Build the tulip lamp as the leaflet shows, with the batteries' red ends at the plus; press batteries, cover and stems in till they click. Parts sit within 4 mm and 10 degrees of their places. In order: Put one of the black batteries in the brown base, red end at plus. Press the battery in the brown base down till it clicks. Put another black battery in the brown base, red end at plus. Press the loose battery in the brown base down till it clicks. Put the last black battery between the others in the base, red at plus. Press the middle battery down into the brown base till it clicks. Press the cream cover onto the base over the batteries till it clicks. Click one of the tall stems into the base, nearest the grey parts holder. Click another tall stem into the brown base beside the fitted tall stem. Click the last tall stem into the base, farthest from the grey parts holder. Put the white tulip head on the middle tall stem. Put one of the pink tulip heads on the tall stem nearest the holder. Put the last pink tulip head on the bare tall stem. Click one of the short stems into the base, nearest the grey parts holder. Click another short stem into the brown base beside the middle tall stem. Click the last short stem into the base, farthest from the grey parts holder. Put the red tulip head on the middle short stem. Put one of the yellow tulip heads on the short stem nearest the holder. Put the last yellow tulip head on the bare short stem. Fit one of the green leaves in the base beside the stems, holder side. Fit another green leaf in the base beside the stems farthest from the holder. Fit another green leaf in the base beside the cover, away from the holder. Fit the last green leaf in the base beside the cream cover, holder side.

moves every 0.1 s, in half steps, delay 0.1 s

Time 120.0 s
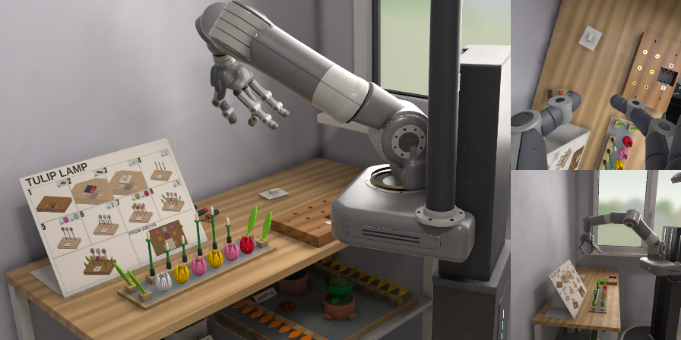C519 R482629725517595526584500446039t500468676i530623659m500530678r470623659e489553610

R500538500e500538500
R500534500e500536500
R500536500e500536500
R501536502e500536500
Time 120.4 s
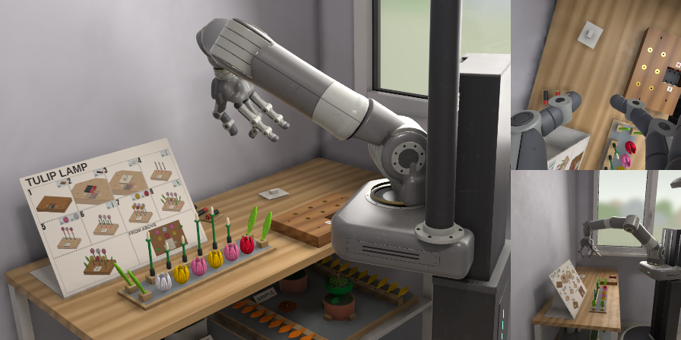C519 R482636725517595526584500446039t500468676i530623659m500530678r470623659e489560610

R501536502e500536500
R500536500e500536500
R502536499e502536499
R500538500e502538499
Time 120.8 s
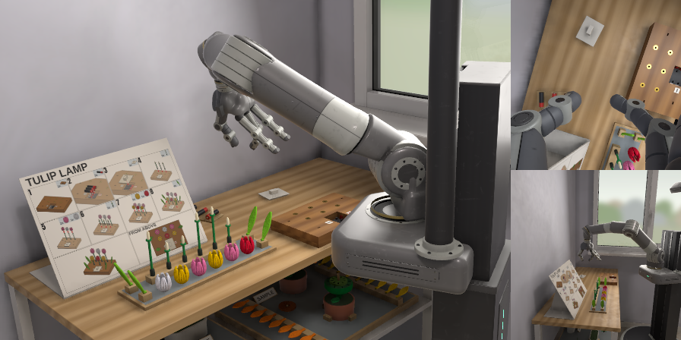C519 R483645725517595526584500446039t500468676i530623659m500530678r470623659e489570610

R500538500e500540500
R500534500e500538500
R500526500e503534500
R500514500e503520500
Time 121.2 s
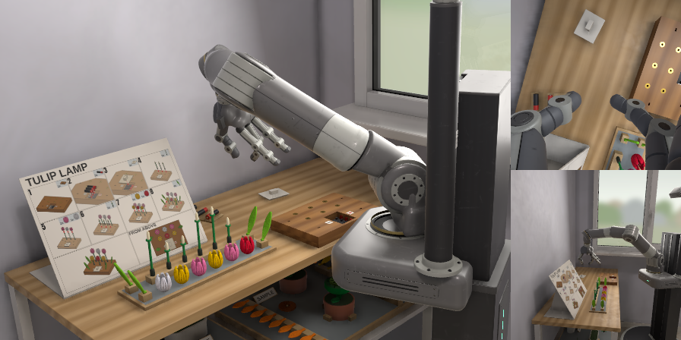C519 R483653725517595526584500446039t500468676i530623659m500530678r470623659e489578610

hold
hold
hold
hold
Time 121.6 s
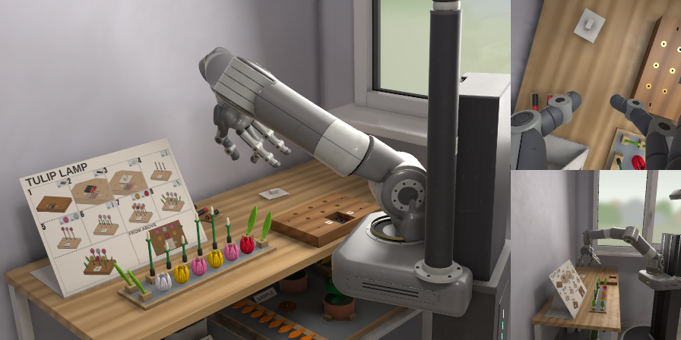C519 R483653725517595526584500446039t500468676i530623659m500530678r470623659e489579610

hold
R482504506498500501500t500508500i500502498m500492500r500502498
R459512512495500504500t500504499m500495499
R437534522494500505500t500515495i500499501m500477492r500499501
R423552527493498508500t500505500i500502498m500495500r500502498
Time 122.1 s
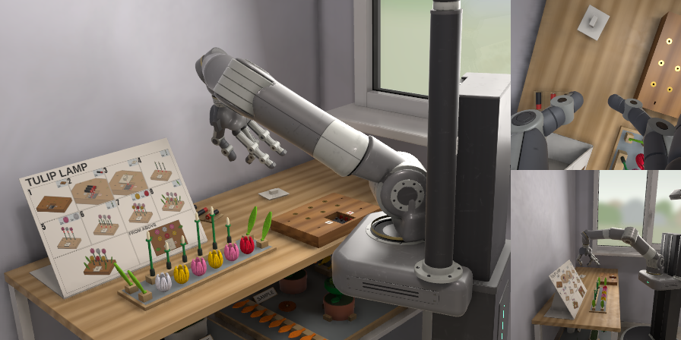C519 R476655727516596524584500445029t500472675i530622659m500525678r470622659e487583616

R416562527492498509500i500503497r500503497
R416562527492500509500t500500502m500504504
R417562529492500509500m500501501
R416564527492498509500t500514495i500501499m500478491r500501499
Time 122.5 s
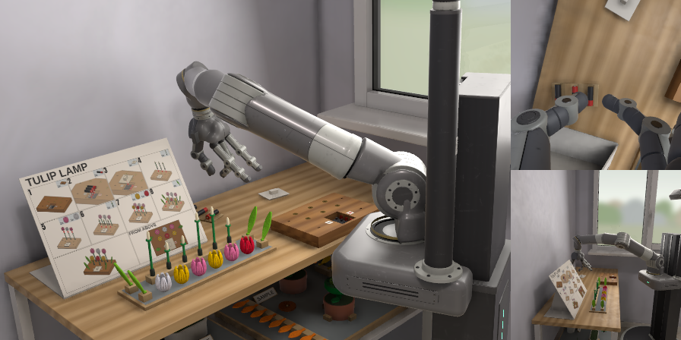C519 R458669733511598517584500445019t500477675i530622660m500520678r470621660e484595630

R420566526493498508500t500502500i500503497m500499500r500503497
R428564523494498509500t500508497i500502498m500487495r500502498
R452556516t500496502i500505496m500511504r500505496
R479544508498500504500t500496502m500508503
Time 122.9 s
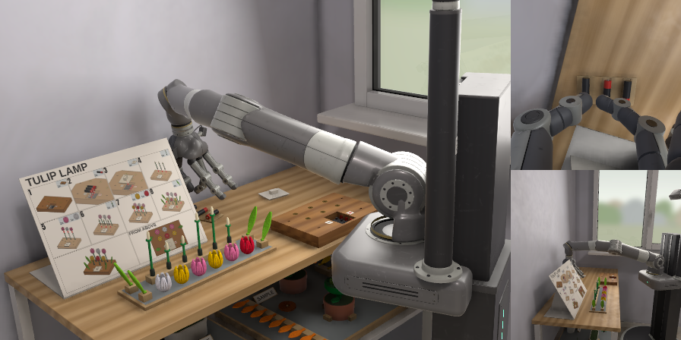C519 R441683738507599512584501446002t500484674i530620661m500509674r470620661e484608643

R494524502
hold
hold
hold
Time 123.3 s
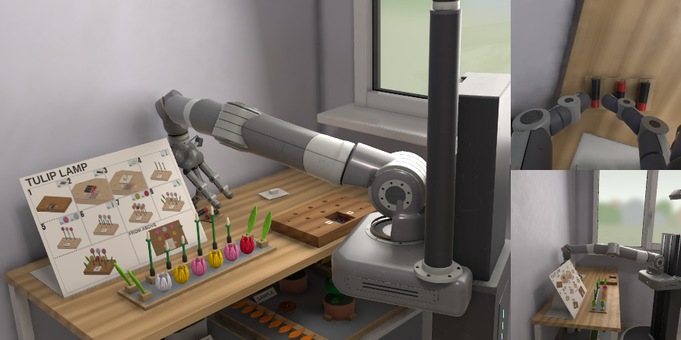C519 R440687738506599511584501446015t500480676i530625657m500518678r470625657e483610644

R500514500504498505500
R500526500505498506500
R499526498
R500520500501500502500
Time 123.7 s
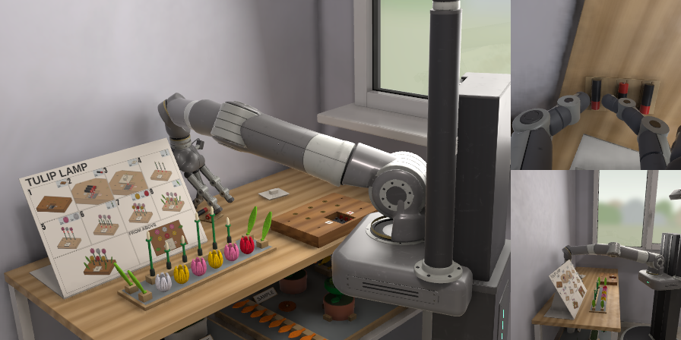C519 R440690738503599513585505447016t500479676i530625656m500518678r470625657e483609642

R500516500
R500512500
R500508500
hold
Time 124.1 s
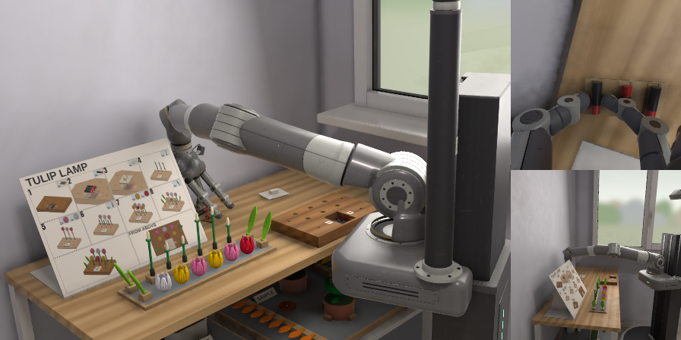C519 R440694738502599513585505447015t500479676i530625656m500518678r470625657e482610642

hold
hold
hold
hold
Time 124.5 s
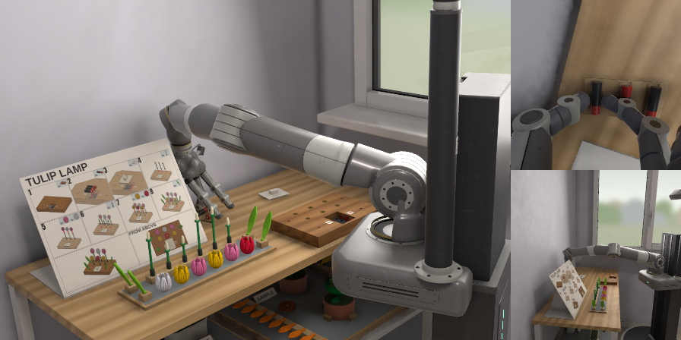C519 R440694738502599513585505447015t500479676i530625656m500518678r470625657e482610642

Rt500505500m500496500
hold
hold
Rt500505500m500500501
